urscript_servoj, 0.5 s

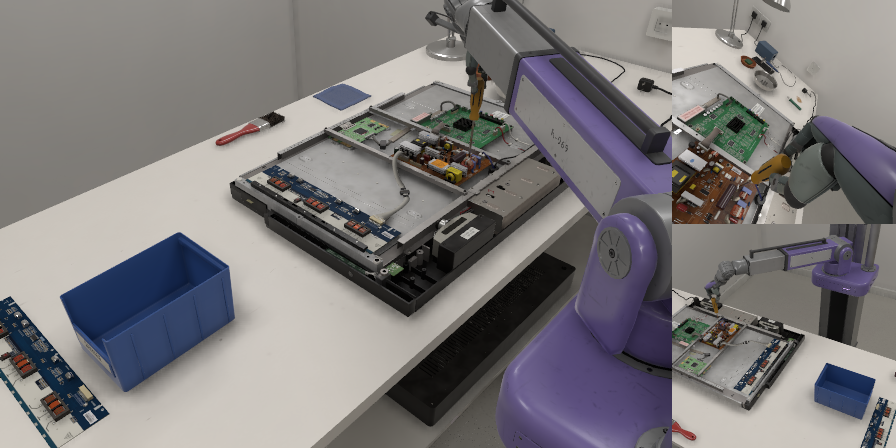R joints 33 96 174 -31 -77 61, 610 -462 1049, 1 2 -100, -4 -100 -2, 2, tips 16 31 121, 16 63 122, 7 32 70, -8 29 65, -17 31 57. Torso joints 689. Camera -45 626 1596, 57 -56 -59, -71 -70 -2
servoj([0.5759, 1.6683, 0.174, -0.5341, -1.3430, 1.0696])
rq_move(250)
set_thumb([0.016, 0.031, 0.121])
set_index([0.016, 0.063, 0.122])
set_middle([0.007, 0.032, 0.070])
set_ring([-0.008, 0.029, 0.065])
set_little([-0.017, 0.031, 0.057])
set_torso([0.689])

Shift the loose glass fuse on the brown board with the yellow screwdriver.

servoj([0.5791, 1.6680, 0.176, -0.5337, -1.3407, 1.0672])
rq_move(255)
set_thumb([0.019, 0.061, 0.107])
set_index([0.022, 0.029, 0.107])
set_ring([-0.008, 0.029, 0.063])
set_little([-0.016, 0.031, 0.058])
